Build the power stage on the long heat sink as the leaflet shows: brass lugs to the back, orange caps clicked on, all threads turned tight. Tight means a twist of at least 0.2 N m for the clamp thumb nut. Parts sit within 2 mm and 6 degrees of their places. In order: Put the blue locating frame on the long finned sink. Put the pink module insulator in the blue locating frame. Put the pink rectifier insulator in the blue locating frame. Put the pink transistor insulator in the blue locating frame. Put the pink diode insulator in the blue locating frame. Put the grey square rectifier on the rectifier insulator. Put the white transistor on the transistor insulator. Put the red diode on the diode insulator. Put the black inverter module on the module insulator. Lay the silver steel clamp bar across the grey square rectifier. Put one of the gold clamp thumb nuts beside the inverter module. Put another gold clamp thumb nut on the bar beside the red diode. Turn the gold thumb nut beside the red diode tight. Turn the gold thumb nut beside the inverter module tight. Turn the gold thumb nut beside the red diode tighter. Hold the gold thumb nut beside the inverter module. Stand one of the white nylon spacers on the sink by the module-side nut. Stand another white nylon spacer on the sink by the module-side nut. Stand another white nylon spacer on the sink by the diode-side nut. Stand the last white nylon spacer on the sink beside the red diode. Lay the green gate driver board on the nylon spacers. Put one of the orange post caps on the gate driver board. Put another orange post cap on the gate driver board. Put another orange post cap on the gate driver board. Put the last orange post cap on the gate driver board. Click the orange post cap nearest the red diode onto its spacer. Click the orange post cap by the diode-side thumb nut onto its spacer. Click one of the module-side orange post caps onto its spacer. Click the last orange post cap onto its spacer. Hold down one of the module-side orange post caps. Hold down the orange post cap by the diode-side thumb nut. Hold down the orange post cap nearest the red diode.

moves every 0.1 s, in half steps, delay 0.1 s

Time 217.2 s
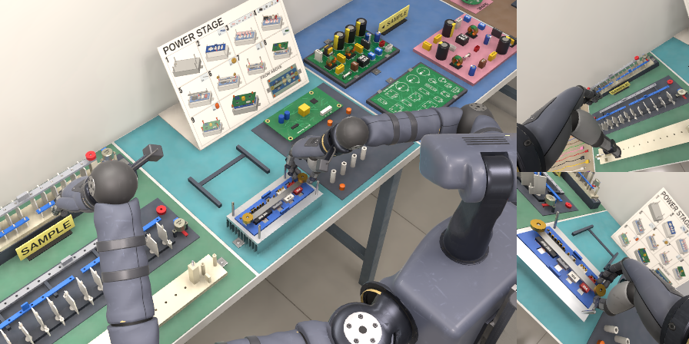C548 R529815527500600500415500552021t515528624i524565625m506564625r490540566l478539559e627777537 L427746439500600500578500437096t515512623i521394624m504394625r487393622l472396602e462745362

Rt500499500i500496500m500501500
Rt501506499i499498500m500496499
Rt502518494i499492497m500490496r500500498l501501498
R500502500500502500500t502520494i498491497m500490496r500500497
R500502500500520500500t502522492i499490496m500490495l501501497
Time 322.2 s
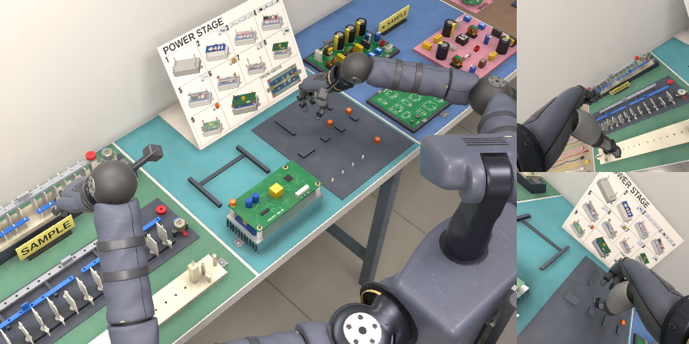C548 R537801573500600499430500571013t515527624i515567625m506544574r490540566l478539559e633758540 L427746439500600500578500437096t515512623i521394624m504394625r487393622l472396602e462745362

R535504549502538500500
R535508549502538500500
R534514545500538500500
R533524542500538498500
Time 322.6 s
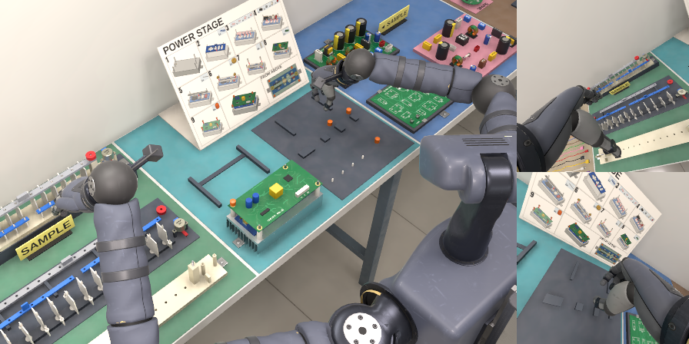C548 R544802583500600500452500588013t515527624i515567625m506544574r490540566l478539559e634758540 L427746439500600500578500437096t515512623i521394624m504394625r487393622l472396602e462746362

R528532539500538498500
R523540534500538500500
R521546528502538500500
R515550521502538500500
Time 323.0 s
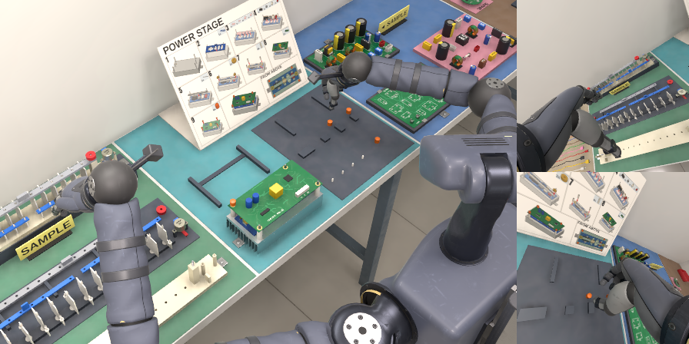C548 R549811590500600500479500598013t515527624i515567625m506544574r490540566l478539559e632761540 L427746439500600500578500437096t515512623i521394624m504394625r487393622l472396602e462746362

R510550516500538500500
R506548509500538500500
R503540503500538500500e467514498
R502530501500538498500e464510496
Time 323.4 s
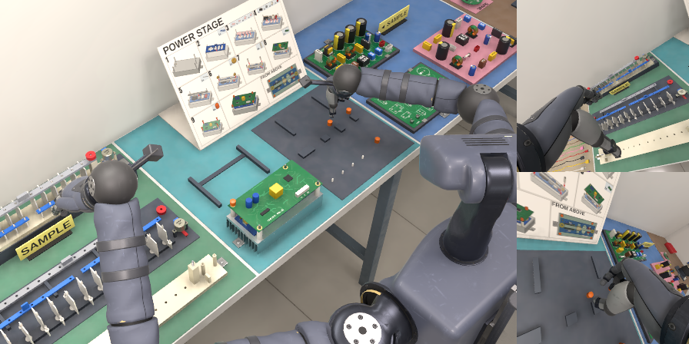C548 R551821593500600499507501600013t515527624i515567625m506544574r490540566l478539560e626765540 L427746439500600500578500437096t515512623i521394624m504394625r487393622l472396602e462745362

R500520502501538498500e458504498
R500514500502530500500e470508497
R500504500500516500500e485506497
R502500500
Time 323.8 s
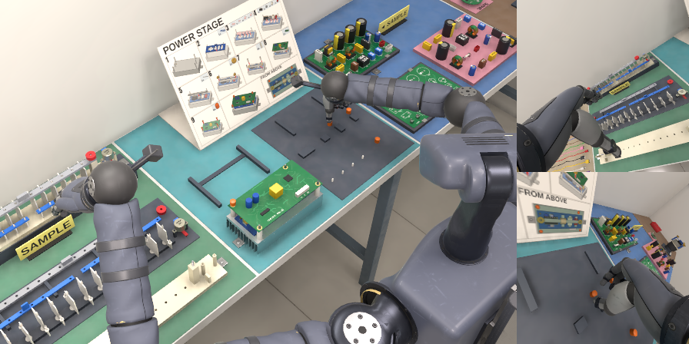C548 R551824593500600500528500596013t515527624i515567625m506544574r490540566l478539560e619766539 L427746439500600500578500437096t515512623i521394624m504394625r487393622l472396602e462745361

hold
hold
R498512499
R498524499
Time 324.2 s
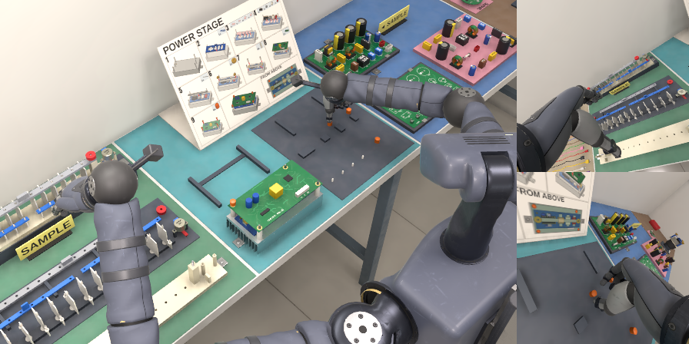C548 R551824593500600500528500596013t515527624i515567625m506544574r490540566l478539560e619767539 L427746439500600500578500437096t515512623i521394624m504394625r487393622l472396602e462745361

R500526498
R502520500
R502516500
R500512498
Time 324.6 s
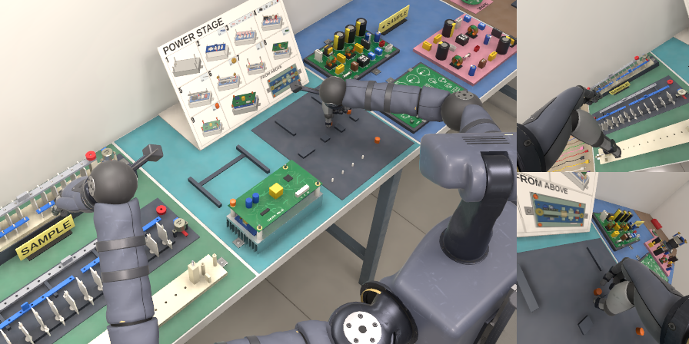C548 R551829592500600500528500596013t515527624i515567625m506544574r490540566l478539560e619769538 L427746439500600500578500437096t515512623i521394624m504394625r487393622l472396602e462745361

hold
hold
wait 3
R502498501
hold
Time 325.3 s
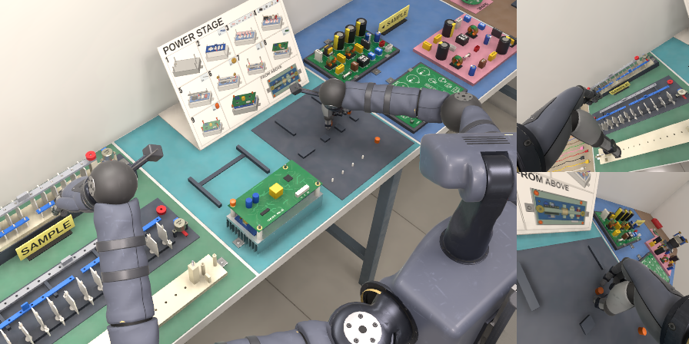C548 R551830592500600500528500596013t515527624i515567625m506544574r490540566l478539560e619769538 L427746439500600500578500437096t515512623i521394624m504394625r487393622l472396602e462745361

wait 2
Rt500505500i500496500
hold
Ri500496500
Rt500504500i500496500
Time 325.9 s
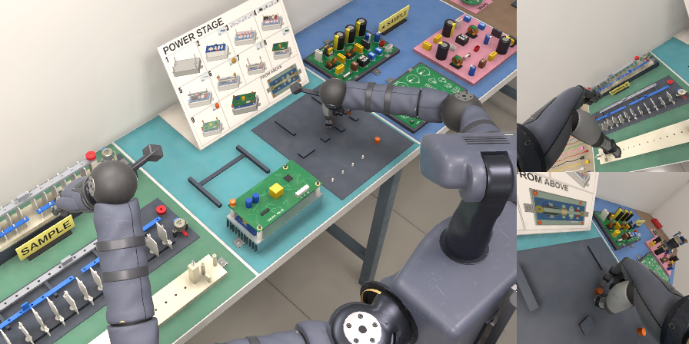C548 R551830592500600500528500596008t515531624i515564625m506544574r490540566l478539560e619769538 L427746439500600500578500437096t515512623i521394624m504394625r487393622l472396602e462745361

Rt500504500i500496500
Rt500504500i501496500
Rt500501500i500499500
Rt501505498i501495498m500500499r500500499l501500499
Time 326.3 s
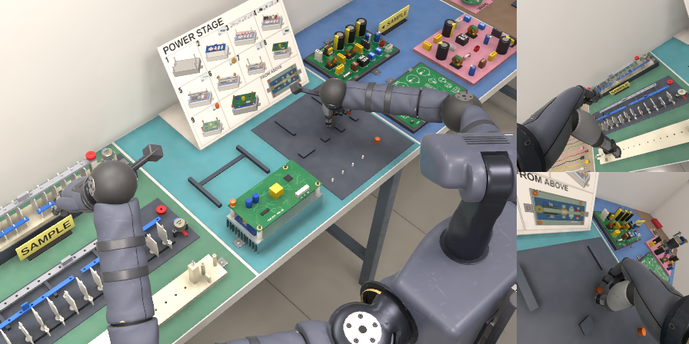C548 R551830592500600500528500596003t515534625i515561626m506544575r490540566l478539560e619769538 L427746439500600500578500437096t515512623i521394624m504394625r487393622l472396602e462745361

Rt501510496i501490496m500500497r500500497l501501498
Rt501514495i502486495l501501497
R500494500500496502500i502488496m500500497r500500497
R500480500502490501500m500500497r500500497l501500498
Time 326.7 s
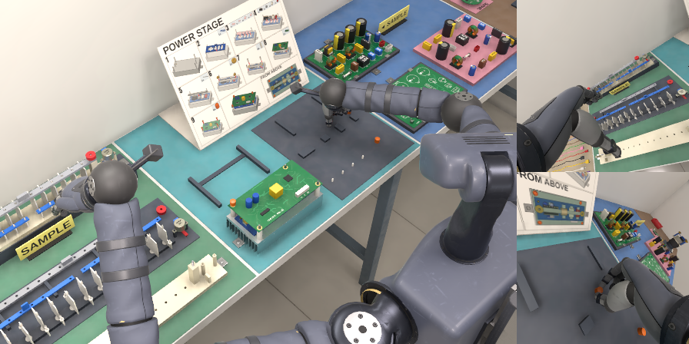C548 R551830592500600500528500596001t515535624i516559625m506544572r490540564l479540557e619769538 L427746439500600500578500437096t515512623i521394624m504394625r487393622l472396602e462745361

R500460498502482500500m500500497r500500497l500500498
R499442496500472500500m500500497r500500497l500500498e531470507
R496426491498466500500e533458509
R491410480500464500500t502512496m500500497r500501497l500501498
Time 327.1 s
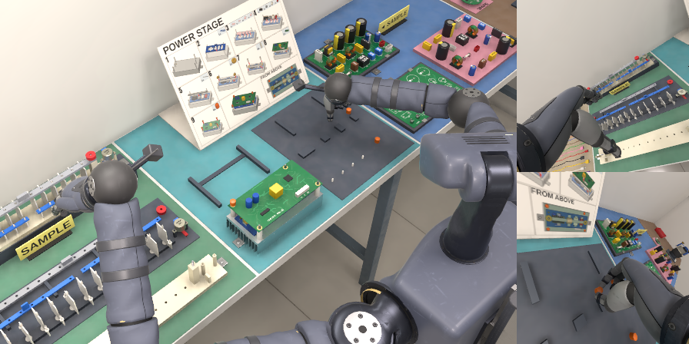C548 R551820592500600500512500599001t515535624i516559625m506544569r490540560l479540555e625763540 L427746439500600500578500437096t515512623i521394624m504394625r487393622l472396602e462745361

R485408463500464500500
R477414448500464500500
R469434431500464500500m500500497r500501498l500501498
R461458417500464500500
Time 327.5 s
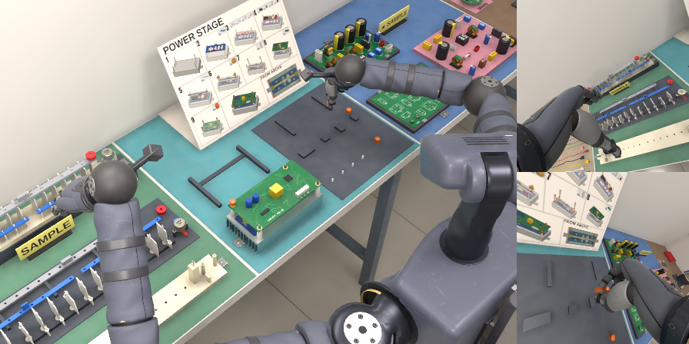C548 R548804585500600501489499599001t515535624i516559625m506544566r490541558l478541553e630758540 L427746439500600500578500437096t515512623i521394624m504394625r487393622l472396602e462745362

R457482407498464499500
R457492406498464499500m500501498r499501499e488494501
R456500404498464500500e488494501
R456500404500464500500
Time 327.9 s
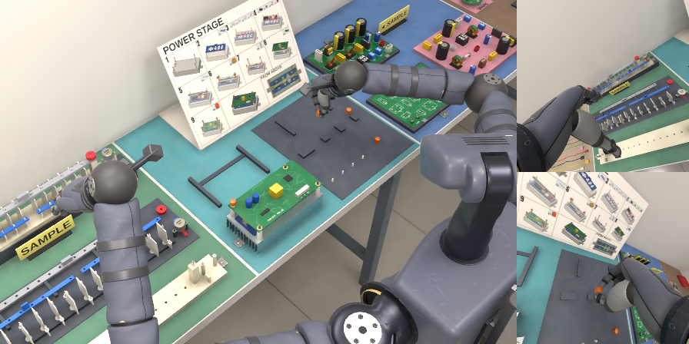C548 R539798566500600500463500593001t515535624i516559625m506545563r490542556l478542551e629756540 L427746439500600500578500437096t515512623i521394624m504394625r487393622l472396602e462745362

R456500404500464500500
R456500404498464500500
R456502404498464500500
R456500404500464500500e463496499
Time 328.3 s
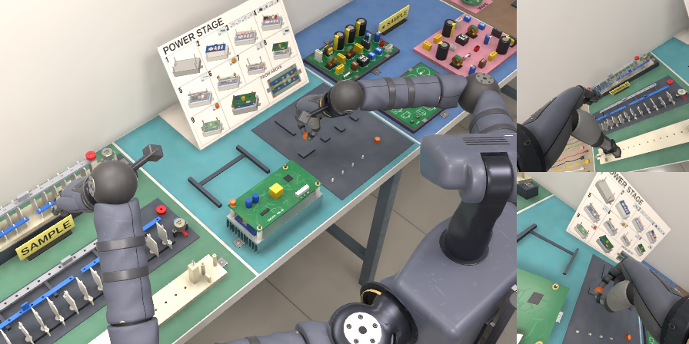C548 R529798543500600500437500578002t515535624i516559625m506545562r489542556l478542551e623757540 L427746439500600500578500437096t515512623i521394624m504394625r487393622l472396602e462745362

R456500404500464500500
R456498404500464500500
R456502404498464500500
R457500406498464500500
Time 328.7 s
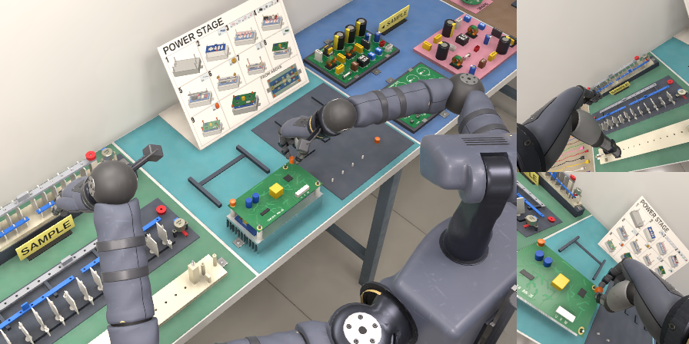C548 R519798522500600501419500558002t515535624i516559625m506545562r489542556l478542551e612757539 L427746439500600500578500437096t515512623i521394624m504394625r487393622l472396602e462745362

R456500404498464500500e441496487
R456500404500464500500
R457502407500464500500
R460504413500464500500
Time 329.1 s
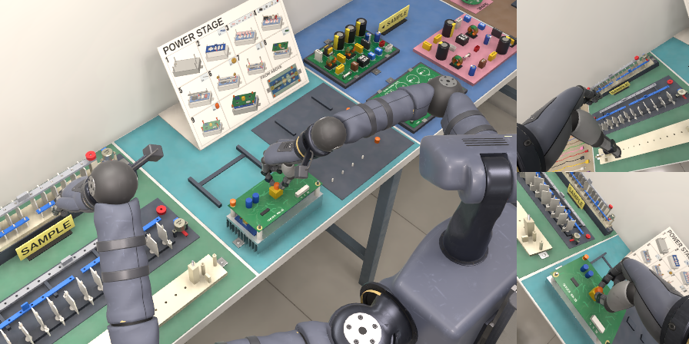C548 R511798504500600500408500538002t515535624i516559625m506545562r489542556l478542551e603757537 L427746439500600500578500437096t515512623i521394624m504394625r487393622l472396602e462746362

R466512426500464500500
R473524441498464500500
R484528461499464502500
R491526481499466502500
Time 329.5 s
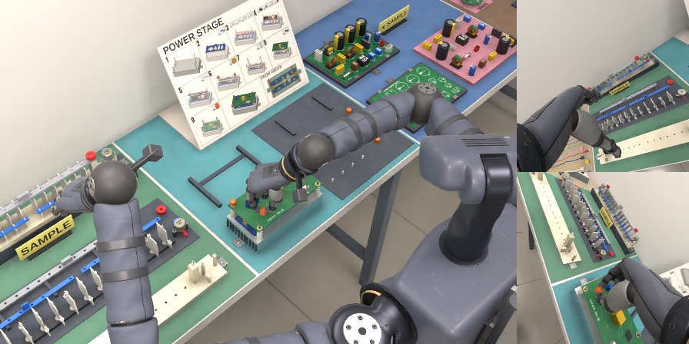C548 R503801488501600501401501512002t515535624i516559625m506545562r489542556l478542551e593759533 L427746439500600500578500437096t515512623i521394624m504394625r487393622l472396602e462746362

R497520495500474500500
R500510498500486500500
hold
hold
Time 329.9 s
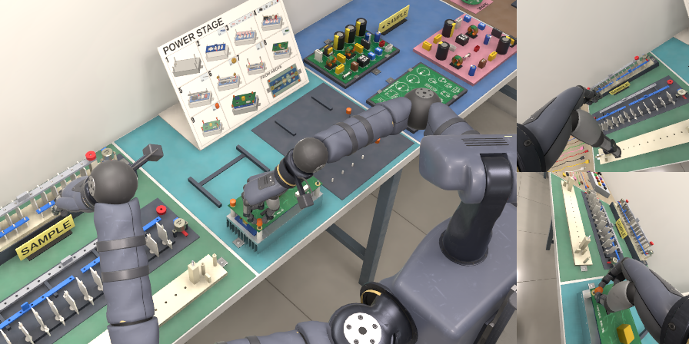C548 R502805485500600500400500493002t515535624i516559625m506545562r489542556l478542551e593762533 L427746439500600500578500437096t515512623i521394624m504394625r487393622l472396602e462746362

hold
R501504504
R501508506e504498501
hold
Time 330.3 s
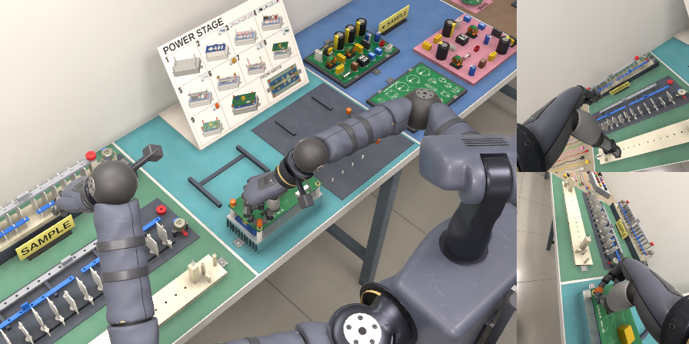C548 R502806486500600500400500493002t515535624i516559625m506545562r489542556l478542551e593762533 L427746439500600500578500437096t515512623i521394624m504394625r487393622l472396602e462745362

R500502500
R500506500
R500508500
R500512500
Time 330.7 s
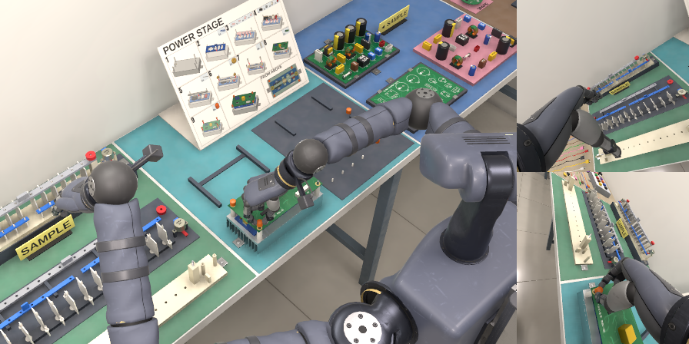C548 R502807486500600500400500493002t515535624i516559625m506545562r489542556l478542551e594763533 L427746439500600500578500437096t515512623i521394624m504394625r487393622l472396602e462745361

R500510500
R500506500
hold
hold
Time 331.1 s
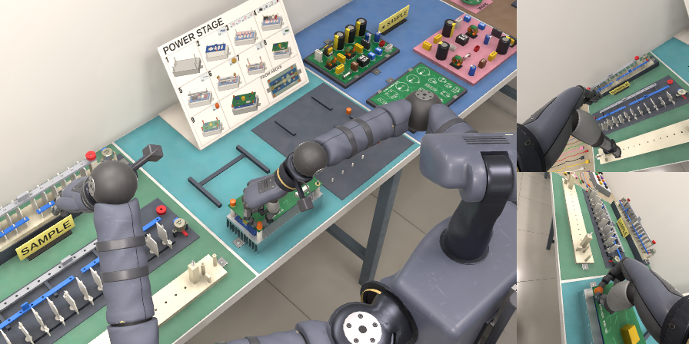C548 R502809486500600500400500493002t515535624i516559625m506545562r489542556l478542551e594763533 L427746439500600500578500437096t515512623i521394624m504394625r487393622l472396602e462745361

R502500500
Rt502509497i501491497
Rt501503499i501497499
R500500500t500499500i500501500
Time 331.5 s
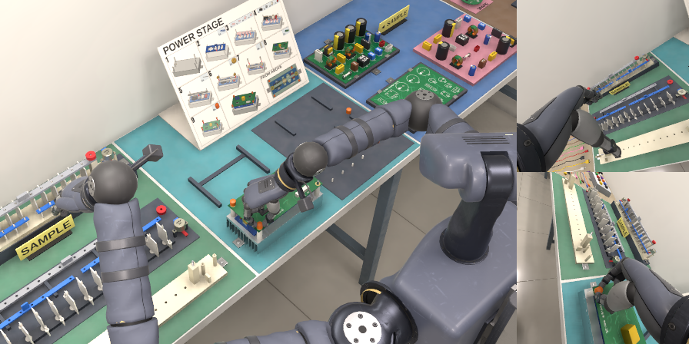C548 R502809486500600500400500493002t516535624i516560625m506545562r489542556l478542551e594763533 L427746439500600500578500437096t515512623i521394624m504394625r487393622l472396602e462745361

Rt500498500i500502500
Rt500497500i500503500
Rt500496500i500504500
Rt500496500i500503500m500500501
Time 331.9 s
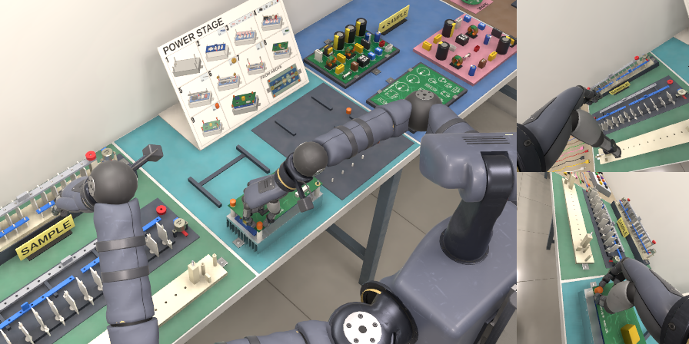C548 R502809486500600500400500493006t516532624i516562625m506545562r489542556l478542551e594763533 L427746439500600500578500437096t515512623i521394624m504394625r487393622l472396602e462745361

Rt499496500i499502500m500499505r500498503l500500503
R500498500i499502500m500499506r500498506l500499504
R500486500m500497506r500499504l501498506
R502472501m500498505r500500502l501499503
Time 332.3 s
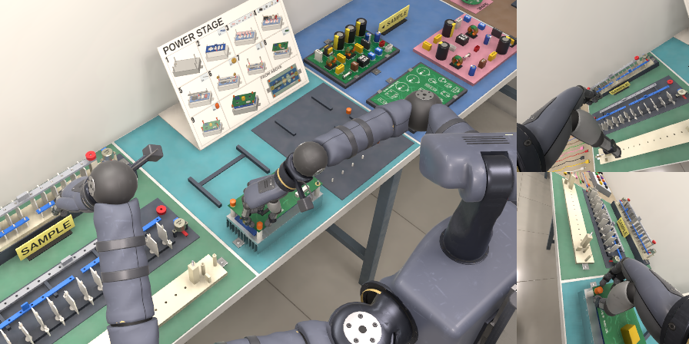C548 R502808486500600500400500493012t515528624i515566625m507544568r490541561l478540555e594763533 L427746439500600500578500437096t515512623i521394624m504394625r487393622l472396602e462745361

R513464513m500499504r500500502
R528464530500498500500l500500502
R548476552500492500500t500499500m500500502r500500502
R562488569500486500500m500501502r500500502
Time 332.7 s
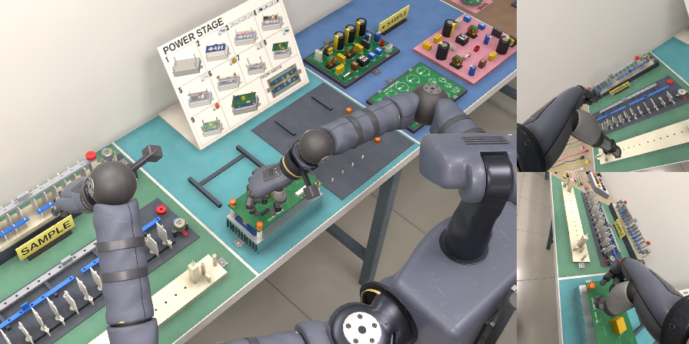C548 R506801490500600501400500492011t515528624i515567625m507542572r490541563l478540557e597760535 L427746439500600500578500437096t515512623i521394624m504394625r487393622l472396602e462745361

R570498578498484500500r500500502l501500501e598498524
R573500579498484500500r500500502e599494517
R570500578500482498500m500501501
R570500578500482498500r500500501l500499501
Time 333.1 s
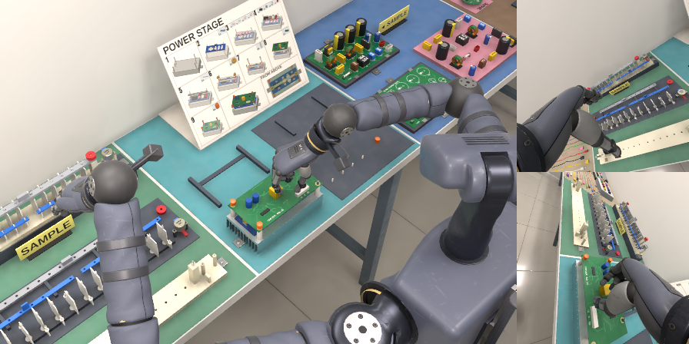C548 R523801509500600500402500478013t515527624i515567625m507543574r490541565l479540559e622759540 L427746439500600500578500437096t515512623i521394624m504394625r487393622l472396602e462745362

R570500578500484500500
R570502578500484500500
R570500578500482500500
R570500578500482498500
